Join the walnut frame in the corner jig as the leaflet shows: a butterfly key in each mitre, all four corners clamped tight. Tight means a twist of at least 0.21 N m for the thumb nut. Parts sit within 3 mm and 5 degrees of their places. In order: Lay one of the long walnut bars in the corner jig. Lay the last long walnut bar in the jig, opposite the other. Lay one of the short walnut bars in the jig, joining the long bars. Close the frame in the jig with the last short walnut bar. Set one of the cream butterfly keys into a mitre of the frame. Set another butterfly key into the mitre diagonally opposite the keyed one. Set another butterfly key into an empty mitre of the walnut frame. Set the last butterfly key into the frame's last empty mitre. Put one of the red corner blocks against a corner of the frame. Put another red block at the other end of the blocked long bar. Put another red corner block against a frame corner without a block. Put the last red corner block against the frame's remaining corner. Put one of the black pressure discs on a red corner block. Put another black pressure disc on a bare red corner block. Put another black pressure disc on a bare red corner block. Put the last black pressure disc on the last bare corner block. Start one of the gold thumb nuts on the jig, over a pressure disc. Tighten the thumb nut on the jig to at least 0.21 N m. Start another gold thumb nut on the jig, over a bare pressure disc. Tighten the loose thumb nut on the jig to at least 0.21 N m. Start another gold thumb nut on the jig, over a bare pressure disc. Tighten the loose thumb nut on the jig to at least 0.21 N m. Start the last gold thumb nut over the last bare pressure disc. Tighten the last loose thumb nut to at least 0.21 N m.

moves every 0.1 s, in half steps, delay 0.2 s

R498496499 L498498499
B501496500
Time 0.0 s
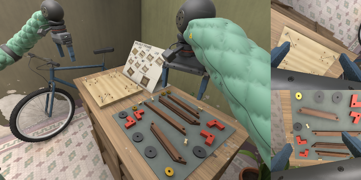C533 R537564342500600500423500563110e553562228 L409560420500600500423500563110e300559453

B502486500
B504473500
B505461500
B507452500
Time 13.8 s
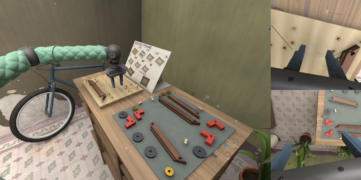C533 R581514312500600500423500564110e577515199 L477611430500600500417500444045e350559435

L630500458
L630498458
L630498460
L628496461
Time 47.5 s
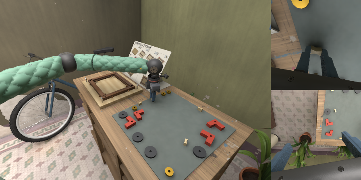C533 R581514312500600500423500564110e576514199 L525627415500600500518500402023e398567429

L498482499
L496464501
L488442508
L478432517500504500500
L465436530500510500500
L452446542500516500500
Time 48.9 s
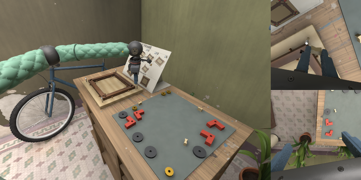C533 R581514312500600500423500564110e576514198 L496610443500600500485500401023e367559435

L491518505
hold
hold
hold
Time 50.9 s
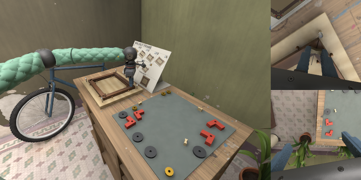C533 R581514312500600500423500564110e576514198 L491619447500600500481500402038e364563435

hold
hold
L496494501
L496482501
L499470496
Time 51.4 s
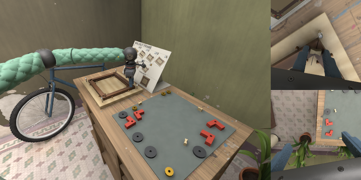C533 R581514312500600500423500564110e576514198 L491619447500600500482500402032e364563435

L504464478500504500500
L513468457500512500506
L524476427500532500500
L529486403500552500500e543498497
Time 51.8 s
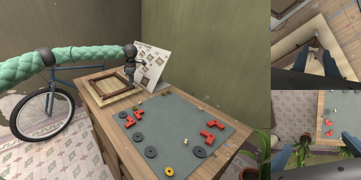C533 R581514312500600500423500564110e576514198 L493613443500600500478500402032e366560435

L535494387500566500500e555498495
L537500386500568500500
L534510391498560501500
L527510412498546501500
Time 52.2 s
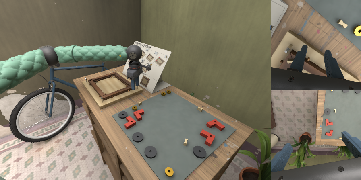C533 R581514312500600500423500564110e576515198 L500612420500600501438501421038e374559434

L517520439498528501500
L507522467
L501516487
L499504496499500498500
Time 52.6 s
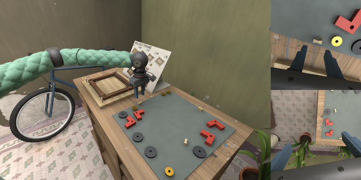C533 R581514312500600500423500564110e576514199 L505616407499600500423500437038e381562433

hold
hold
L498520499
L496544499500498500500
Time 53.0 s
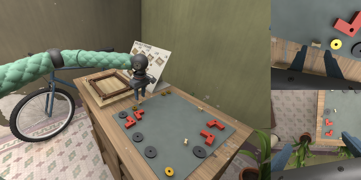C533 R581514312500600500423500564110e576515199 L505617406500600500422500437038e381562433

L496548501
L496536501
L498518499
hold
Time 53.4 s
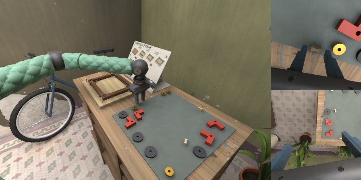C533 R581514312500600500423500564110e576514199 L505626406500600500423500436038e381567433

hold
L498496499500500500462
L498498501
hold
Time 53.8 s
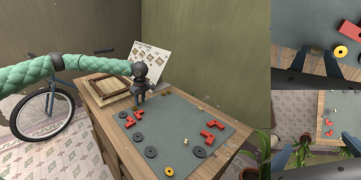C533 R581514312500600500423500564110e576515199 L505627406500600500423500436038e381567433

hold
hold
hold
hold
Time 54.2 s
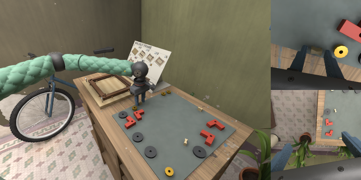C533 R581514312500600500423500564110e576515199 L505627406500600500423500436030e381567433

hold
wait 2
L496480499
L492460502
L482442509
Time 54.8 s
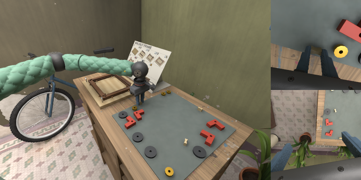C533 R581514312500600500423500564110e576515199 L505626406500600500423500436023e381567433

L468438519500498500500
L447440535500494500500e456472506
Re503500512 L432452546500488500500
L413464559500482500500e421484507
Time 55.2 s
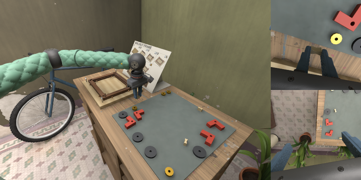C533 R581514312500600500423500564110e576514198 L499614410500600500424500435023e374561434

L396478568500476500500
L392480575500474500500
L386492577498472501500
L386498577498472501500
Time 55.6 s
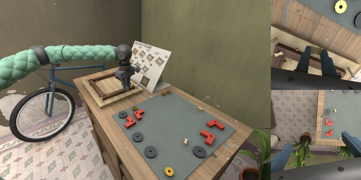C533 R581514312500600500423500564110e576515199 L479608425500600500436501423023e352558435

L384496577500472500500e399498486
L386498577502474501500
L386496577501474502500
L385500579500472500500
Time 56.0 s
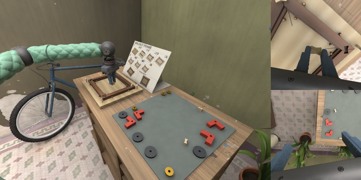C533 R581513312500600500423500564110e576514198 L455608441500600500452500412023e329558433

L387498579500472500500
L385502579500472500500e427500475
L388504574500474500500e432500473
L396510568502480499500e441504475
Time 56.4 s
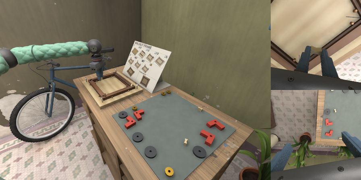C533 R581514312500600500423500564110e576514199 L431609458500600500471500404023e308558427

L409520560501486502500e457504481
L440526539501494502500e478508489
L470526521
L489516507
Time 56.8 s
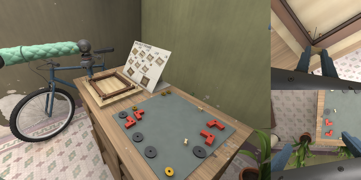C533 R580513312500600500423500564110e576514199 L413613471500600499482500402023e296559421

hold
hold
hold
hold
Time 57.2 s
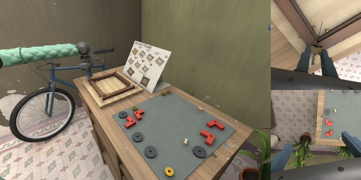C533 R581514312500600500423500564110e576514199 L411615473500600500482500402023e295560421

hold
L501496498
L503496495
hold
hold
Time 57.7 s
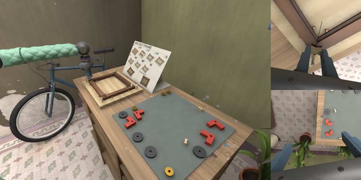C533 R581514312500600500423500564110e576514199 L412615472500600500482500402023e296560421

hold
L499498498
L499502498
L499504498
L499506498
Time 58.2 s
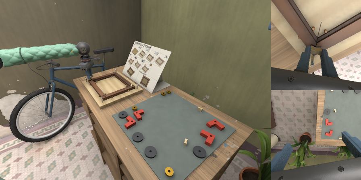C533 R581514312500600500423500564110e576514199 L412615472500600500482500402023e296560421

L499508498
L499508498
L499510498
L499514498
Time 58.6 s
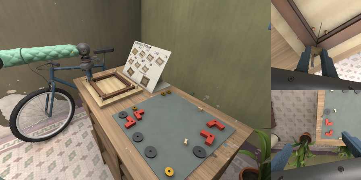C533 R581514312500600500423500564110e576514199 L412617472500600500482500402023e296560421

L499498498
hold
hold
hold
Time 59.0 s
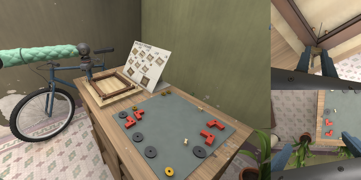C533 R581514312500600500423500564110e577515199 L412617472500600500482500402023e296560421

hold
hold
hold
hold
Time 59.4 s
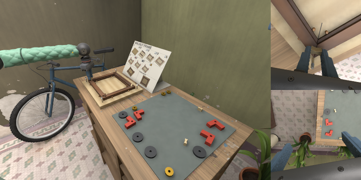C533 R581514312500600500423500564110e576514199 L412617472500600500482500402023e296560421

hold
L499498496
L497498497
hold
L497500497
hold
L497500497
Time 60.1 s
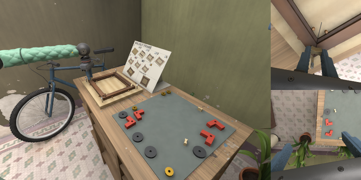C533 R581514312500600500423500564110e576514199 L412617472500600500482500402023e295560421

L497504497
L499508496
L499510498
L499506498
L499502498
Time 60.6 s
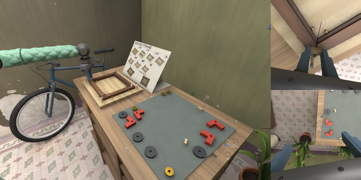C533 R581514312500600500423500564110e576514199 L411618472500600500482500402023e295561421

hold
hold
hold
hold
hold
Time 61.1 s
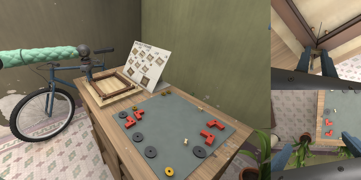C533 R581514312500600500423500564110e576514199 L411619472500600500482500402023e295561421

L499498498
hold
hold
L499498498500500500514
L499498498500500500509
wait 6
L499492498
L499476498
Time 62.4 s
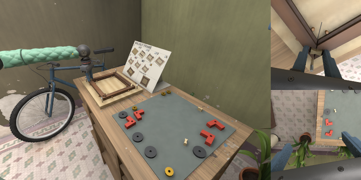C533 R581514312500600500423500564110e576514199 L411620472500600500482500402032e295561421

L504464493
L522464475
L545470454500500500506
L571478433500502500500
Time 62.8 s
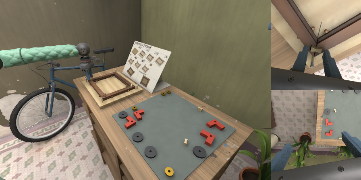C533 R581513312500600500423500564110e576514199 L412615471500600500482500402032e296560421

L587486416500504500500e564494530
L597492407500506500500
L597494407500506500500
L596498405500506500500
